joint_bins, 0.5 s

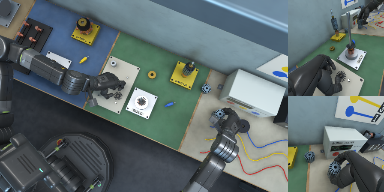R joints 117 41 -86 51 -91 58 -147, 792 -329 834, 9 36 -93, 97 -26 -1, 32, tips 14 22 124, 24 70 126, 6 69 125, -10 40 61, -21 40 55. L joints 124 43 -92 117 73 -61 78, 552 48 819, -6 -34 -94, -99 17 0, 13, tips 17 -27 107, 18 -66 107, 6 -43 74, -10 -40 66, -21 -39 60. Torso joints 78. Camera 518 -158 1800, 11 11 -99, 71 -71 0

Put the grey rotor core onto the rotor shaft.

156 140 118 181 127 147 164 46 129 132 126 128 126 127 128 126 127 128 129 126 127 128 126 128 128 128 128 128 128 128 34 128 128 128 128 128 128 128 128 128 128 128 128 128 128 128 128
